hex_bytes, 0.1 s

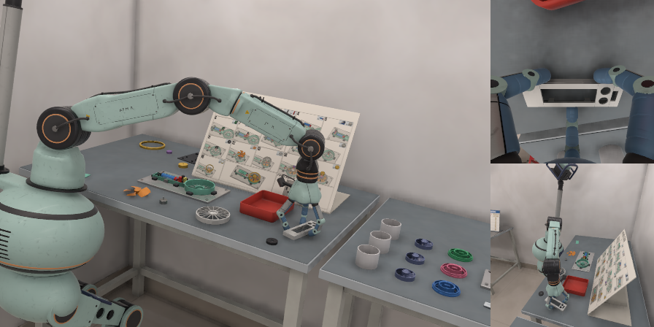R 217 636 1422, 0 100 0, 96 0 27, 61, tips 0 -39 141, 33 20 141, -33 19 140. Base. Camera 646, 3 30 95, 100 -9 0

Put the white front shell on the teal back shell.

800800800800800800AE28008667C07C07D97F38407DA7F3800800800
